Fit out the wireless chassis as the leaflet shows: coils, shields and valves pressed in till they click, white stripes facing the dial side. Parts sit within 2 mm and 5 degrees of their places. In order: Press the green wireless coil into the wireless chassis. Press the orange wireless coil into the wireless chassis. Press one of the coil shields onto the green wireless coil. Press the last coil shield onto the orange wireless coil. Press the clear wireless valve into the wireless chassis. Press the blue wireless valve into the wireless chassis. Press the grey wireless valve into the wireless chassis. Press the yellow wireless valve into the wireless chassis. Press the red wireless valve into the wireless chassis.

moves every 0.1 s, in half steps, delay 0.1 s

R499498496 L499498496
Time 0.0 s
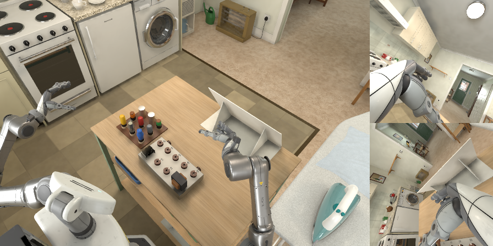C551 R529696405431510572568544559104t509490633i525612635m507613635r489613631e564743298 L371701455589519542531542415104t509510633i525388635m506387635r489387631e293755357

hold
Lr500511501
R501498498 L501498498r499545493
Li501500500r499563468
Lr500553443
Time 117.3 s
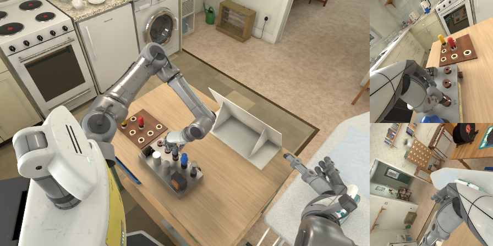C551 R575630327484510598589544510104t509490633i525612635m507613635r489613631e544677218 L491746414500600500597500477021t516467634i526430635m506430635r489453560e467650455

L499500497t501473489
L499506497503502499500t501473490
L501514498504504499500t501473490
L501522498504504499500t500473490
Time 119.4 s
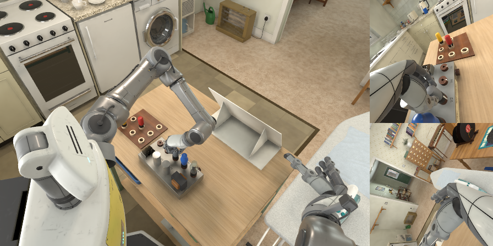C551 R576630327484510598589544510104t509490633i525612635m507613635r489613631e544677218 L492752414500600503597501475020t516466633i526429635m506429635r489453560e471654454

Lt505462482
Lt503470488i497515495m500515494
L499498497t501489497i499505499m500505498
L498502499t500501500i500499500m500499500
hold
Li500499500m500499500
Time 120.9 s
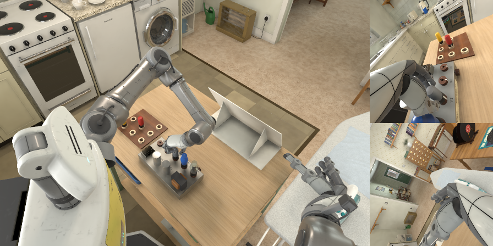C551 R575630327484510598589544510104t509490633i525612635m507613635r489613631e544677218 L491751414500600503597500474036t514475634i525423635m507423635r489457569e470653454

L481428510500498500500r500500501
L460436528500496500500
L434468549500492500500
L414494563499492502500
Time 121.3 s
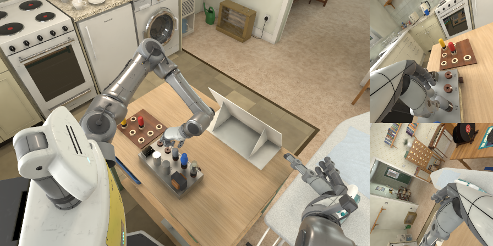C551 R575630326484510598589544510104t509490633i525612635m507613635r489613631e544677218 L488739417501600503597500476036t514475634i525423635m507423635r489457571e462645457

L410502570499492502500
L410502568500490500500
L411500566500490500500
L411498566500492500500
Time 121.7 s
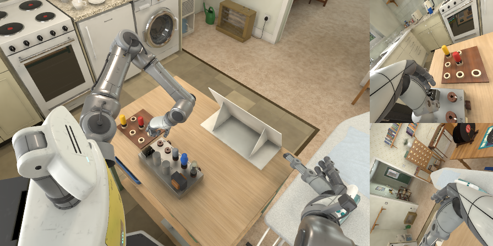C551 R575630327484510598589544510104t509490633i525612635m507613635r489613631e544677218 L468739434501600502599500483036t514475634i525423635m507423635r489457571e434637460

L411500566500492500500
L409500565500490500500
L410500568500490500500
L410500568500492500500
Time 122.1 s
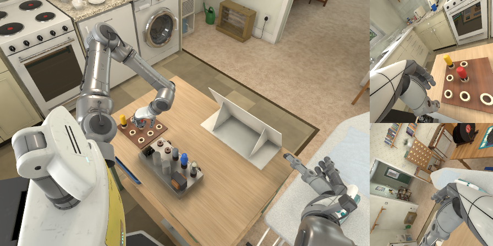C551 R575630327484510598589544510104t509490633i525612635m507613635r489613631e544677218 L451739446501600501599499489036t514475634i525423635m507423635r489457571e419631458

L411500566500492500500
L411498566500492500500
L411498566500490500500
L417506562502492501500
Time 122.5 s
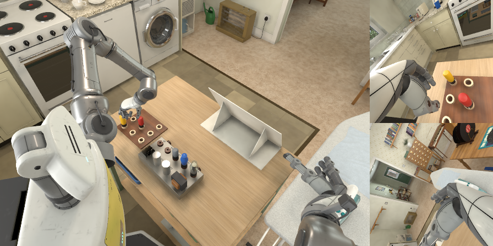C551 R575630327484510598589544510104t509490633i525612635m507613635r489613631e544677218 L433740461501600500600499495036t514475634i525423635m507423635r489457571e406624453

L423516556502492501500
L446526540
L472534518500498500500
L493528502
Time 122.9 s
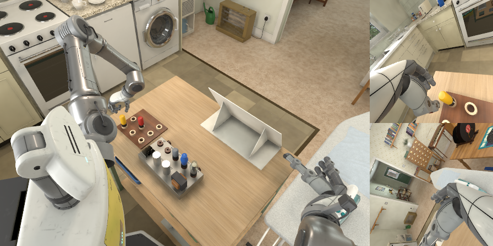C551 R575630327484510598589544510104t509490633i525612635m507613635r489613631e544677218 L418743473501600500600499500036t514475634i525423635m507423635r489457571e403622452

L501514496
L501500496502500501500
hold
hold
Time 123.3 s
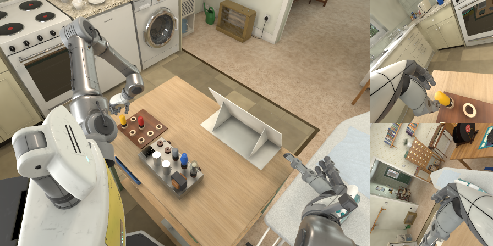C551 R575630327484510598589544510104t509490633i525612635m507613635r489613631e544677218 L417747474500600500600500500036t514475634i525423635m507423635r489457571e405624453

L499512497500498500500
L498524499500496500500
L498534499500496500500
L498536499
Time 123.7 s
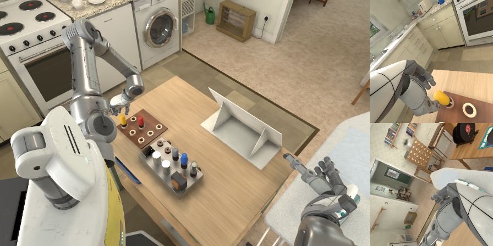C551 R575630327484510598589544510104t509490633i525612635m507613635r489613631e544677218 L417750474500600500600500502036t514475634i525423635m507423635r489457571e407626454

L499530497
L499520497i500501500m500502500
L497512497t500497500i500505500m500505500
L499506496
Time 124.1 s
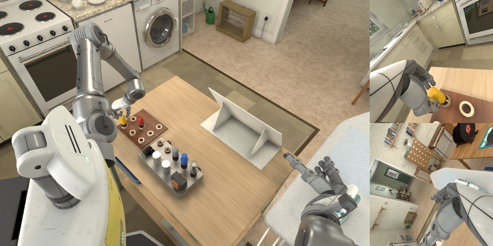C551 R575630327484510598589544510104t509490633i525612635m507613635r489613631e544677218 L417757474500600500600500503035t514475634i525423635m507424635r489457571e411630457

L499502497t500497500i500505500m500505500
Lt500497501i500505500m500505500
Li500505500m500505500
Lt500501500i500505500m500499500
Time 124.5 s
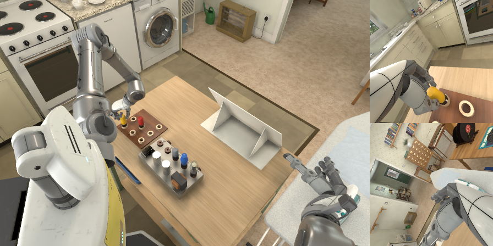C551 R575630327484510598589544510104t509490633i525612635m507613635r489613631e544677218 L417758474500600500600500503026t515472634i525430635m507430635r489457571e412631457

Lt501491498i500503499m500503499
Lt503475492i498510496m500511495r500499498
Lt503468489i498513495m499514494r500500497
Lt503471490m499514494r500500497
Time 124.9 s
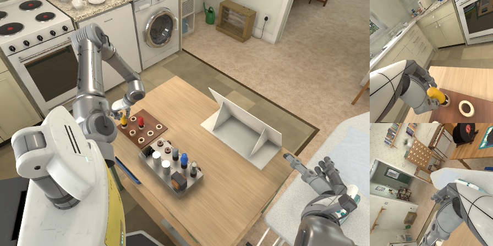C551 R575630327484510598589544510104t509490633i525612635m507613635r489613631e544677218 L417758474500600500600500503022t515470634i526432635m507431635r489456570e412631457

Lt503471490i498515495m499515494r500500497
Lt503471490r500500497
Lt503471490r500500497
Lt503471490r500500497
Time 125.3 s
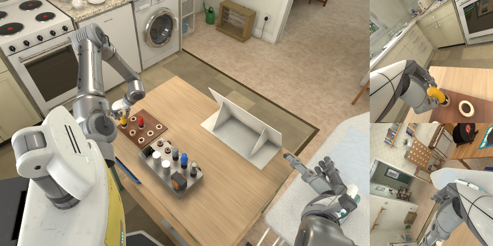C551 R575630327484510598589544510104t509490633i525612635m507613635r489613631e544677218 L417758474500600500600500503021t515469634i526432635m506432635r489456566e412631457

Lt503470489i497515495r500499497
Lt503470488m500515493r500499497
Lt503470488i497516494
L497496497t503470488r500499498
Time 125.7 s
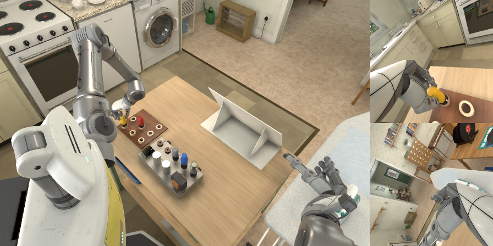C551 R575630327484510598589544510104t509490633i525612635m507613635r489613631e544677218 L417758474500600500600500503021t515469634i526432635m507432635r489455562e412631457

L497488497t503469488i497517494m499516493
L499470497t503468488r500499499
L507450492t503467487i497518494m499517492r500499499
L519434483t503466486
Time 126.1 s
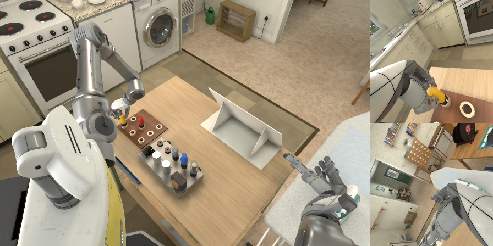C551 R575630327484510598589544510104t509490633i525612635m507613635r489613631e544677218 L417754474500600500600500503021t515469634i526432635m507432635r489454561e408627455

L539440467t504464485i496519493m499518492
L565460449t504461483i496521492m499520491
L582478436500502500500t504461483
L587486433t504461483
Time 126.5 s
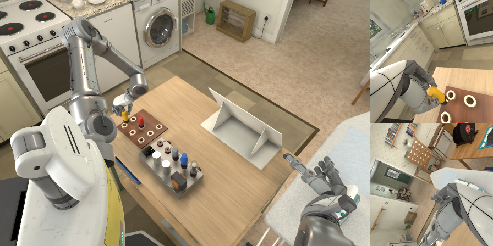C551 R575630326484510598589544510104t509490633i525612635m507613635r489613631e544677218 L427743466501600501600499503021t515469634i526432635m506432635r489454560e407625454

L587486433499502502500t504461482
L585484433t504461482
L583482432500502500500t504461482e559524519
L585484433t504461483m499520490e570522518
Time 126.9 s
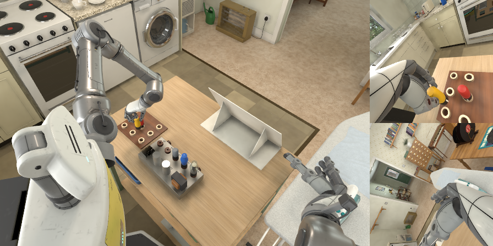C551 R575630327484510598589544510104t509490633i525612635m507613635r489613631e544677218 L443741454500600501600500501020t515469634i527432635m507432635r489454560e414629457

L587484433t504461483
L585484433498502499500t504461483
L585484434t504461482
L583484434498502499500t504461482
